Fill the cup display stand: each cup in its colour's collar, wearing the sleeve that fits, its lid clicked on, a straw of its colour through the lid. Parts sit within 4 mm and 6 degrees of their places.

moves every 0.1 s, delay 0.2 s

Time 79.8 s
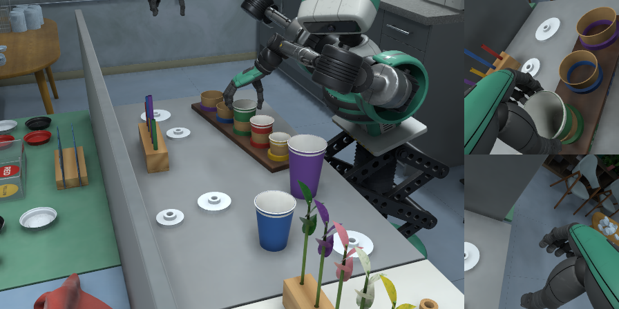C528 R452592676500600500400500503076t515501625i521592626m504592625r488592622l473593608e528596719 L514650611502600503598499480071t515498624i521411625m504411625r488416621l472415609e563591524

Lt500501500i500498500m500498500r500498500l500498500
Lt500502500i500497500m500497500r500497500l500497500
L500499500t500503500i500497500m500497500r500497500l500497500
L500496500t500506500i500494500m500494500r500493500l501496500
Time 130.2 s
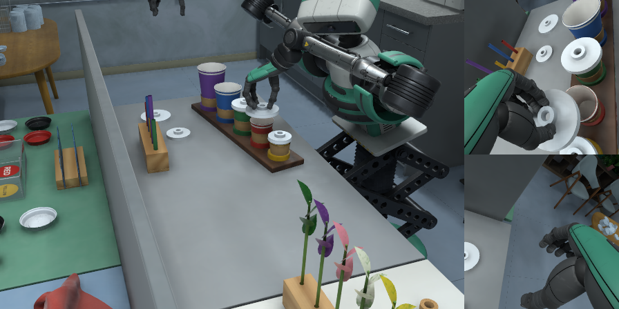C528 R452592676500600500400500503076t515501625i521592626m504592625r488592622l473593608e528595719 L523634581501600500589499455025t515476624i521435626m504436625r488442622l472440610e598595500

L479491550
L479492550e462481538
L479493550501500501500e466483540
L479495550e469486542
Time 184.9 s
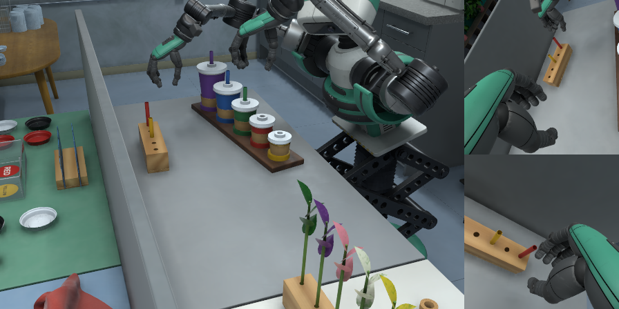C528 R454626600501600500401501485029t515525624i521569625m504569626r488569621l472571610e511596683 L518593540500600500590500456044t515483624i521424626m504424625r488423622l472421610e601593501

R479515496500504502500
R490509498500502502500
hold
hold
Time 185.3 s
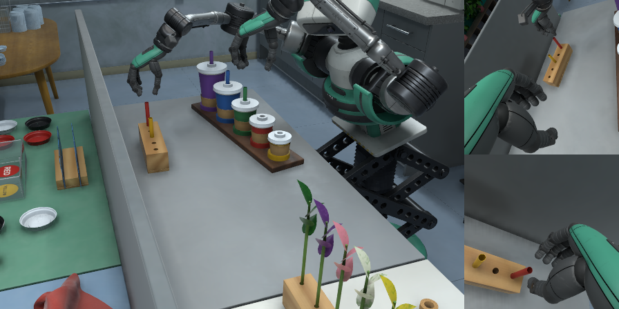C528 R441632598501600500400501493029t515525624i521569625m504569626r488569621l472571610e509598673 L518593540500600500590500456044t515483624i521424626m504424625r488423622l472421610e601593501

hold
hold
R500508501t500504500i500497500m500497500r500498500l500497500
R500516501t500506500i500495500m500494500r500495500l500495500
R500521501i500495500l500495500
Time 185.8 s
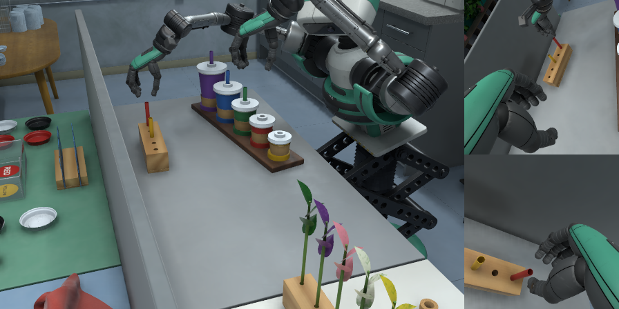C528 R441632598500600500400500494029t515525624i521569625m504569626r488569621l472571610e509599672 L518593540500600500590500456044t515483624i521424626m504424625r488423622l472421610e601593501

R500521500t500505500i500495500m500494500r500495500l500494500
R500516500t500504500i500495500m500494500r500495500l500494500
R501510500t500504500i500495500m500494500r500495500l500494500
Rt500504500i500495500m500495500r500495500l500495500
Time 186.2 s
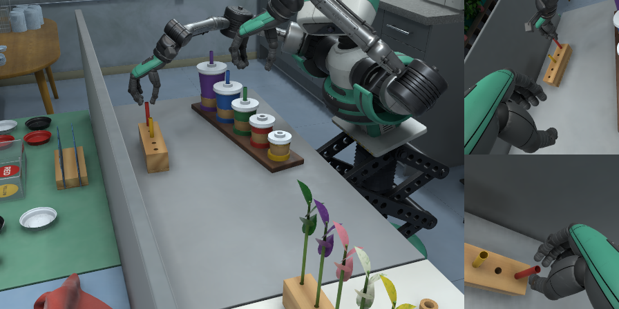C528 R440640598500600500400500494018t515530624i521564625m504563626r488564621l472566610e508602674 L518593540500600500590500456044t515483624i521424626m504424625r488423622l472421610e601593501

Rt500504500i500495500r500495500
Rt500503499i500498499m500498499
R500500500t500504499i500497499m500498499r500493500l500495500
R500498500t500505498m500497499r500494500l500494500
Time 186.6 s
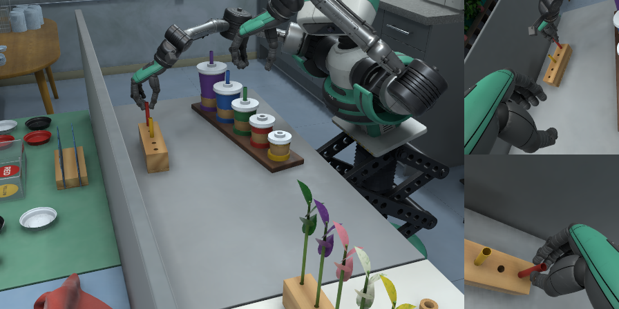C528 R441643598500600500400500494007t515535625i521558626m504557626r488558622l472559610e508603674 L518593540500600500590500456044t515483624i521424626m504424625r488423622l472421610e601593501

R500489500t500504499r500495500
R500477500
R500465500
R501459500
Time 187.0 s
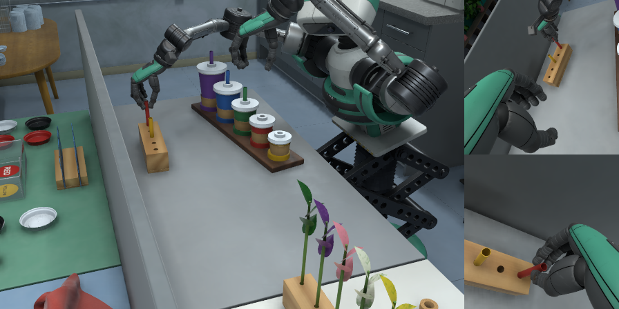C528 R440641598500600500400500494005t516536624i521557625m504555625r488551622l472553610e508602674 L518593540500600500590500456044t515483624i521424626m504424625r488423622l472421610e601593501

R506460500500501500500
R514466498500502500500
R527472497500505500500
R541475496500507500500
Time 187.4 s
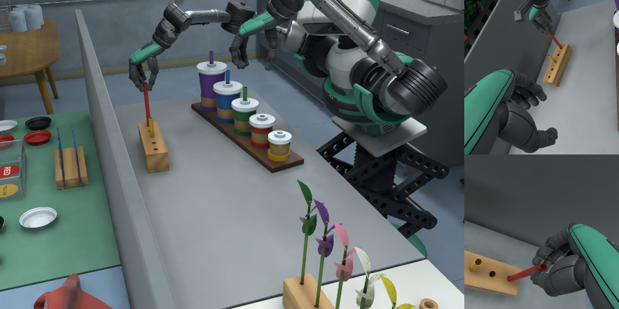C528 R441626598500600500400500494005t515536624i521557625m504555625r488551622l472553610e509596671 L518593540500600500590500456044t515483624i521424626m504424625r488423622l472421610e601593501

R550479495500509500500
R554484494500510500500
R556489494500510499500
R557491494500510499500e510481498
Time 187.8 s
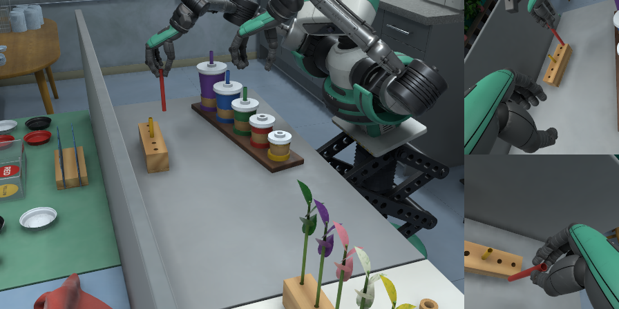C528 R456616596500600500400500503005t515536624i521557625m504555625r488551622l472553610e512590673 L518593540500600500590500456044t515483624i521424626m504424625r488423622l472421610e601593501

R557492494500510499500e515474496
R558493494500510500500e519470493
R559496494501510499500e519474490
R558497494501510499500e516480487
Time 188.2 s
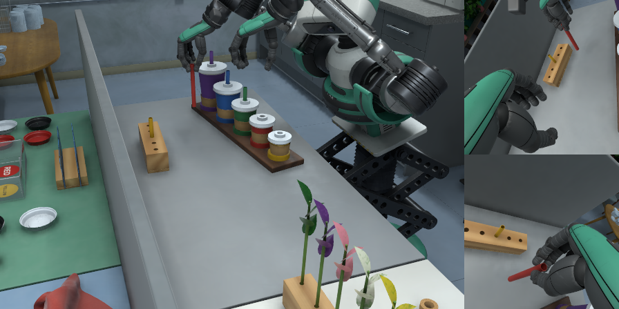C528 R479612593500600499402500517005t515536624i521557625m504555625r488551622l472552610e516582673 L517593540500600500590500456044t515483624i521424626m504424625r488423622l472421610e601593501

R557498493500510499500e514484484
R557498493500510499500
R556501494500510499500
R551504494500509499500e517486482
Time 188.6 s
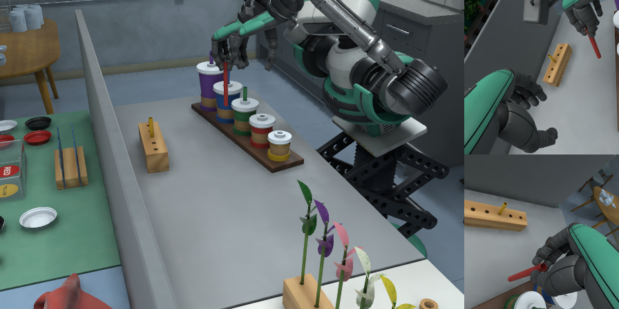C528 R503611591499600500405500531005t515536624i521557625m504555625r488551622l472552610e523573668 L518593540500600500590500456044t515483624i521424626m504424625r488423622l472421610e601593501

R538508496500507499500e518485487
R525510498500505499500e513490491
R512508499
hold
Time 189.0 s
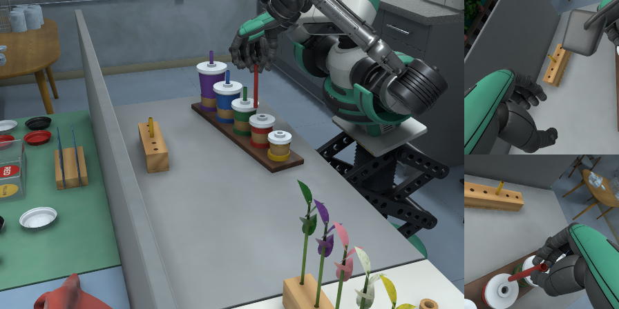C528 R523612589500600500410500543005t515536624i521557625m504555625r488551622l472552610e530567662 L518593540500600500590500456044t515483624i521424626m504424625r488423622l472421610e601593501

R500500500500500500500
hold
hold
R501501500
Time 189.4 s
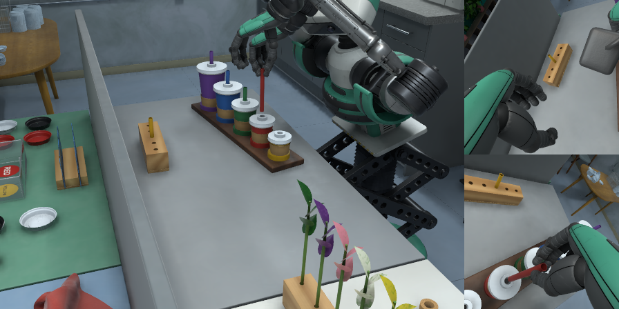C528 R526614588500600500411500545005t515536624i521557625m504555625r488551622l472552610e531567660 L518593540500600500590500456044t515483624i521424626m504424625r488423622l472421610e601593501

R502504500
R502508500
R501511500
R500514500
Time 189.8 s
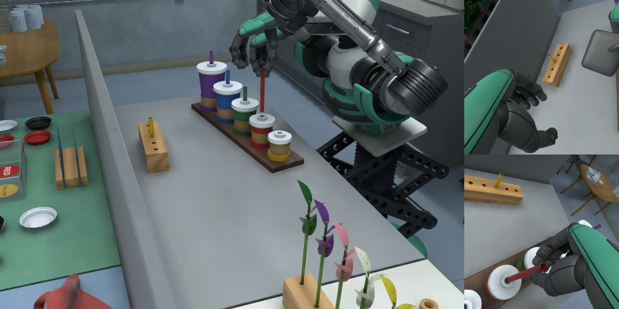C528 R526615588500600500411500545005t515536624i521557625m504555625r488551622l472552610e531567660 L518593540500600500590500456044t515483624i521424626m504424625r488423622l472421610e601593501

R500514500
R500509500
hold
hold
